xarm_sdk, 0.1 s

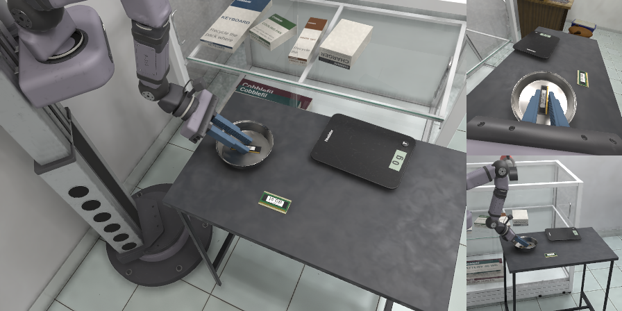R 395 -262 31, 61 -44 -66, -59 -81 0, 21. Camera 257 -838 787, 10 59 -80, 93 -34 -13
arm.set_servo_cartesian([395.2, -262.3, 30.9, 180.0, -48.5, -36.0])
arm.set_gripper_position(142)

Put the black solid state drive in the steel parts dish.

arm.set_gripper_position(229)
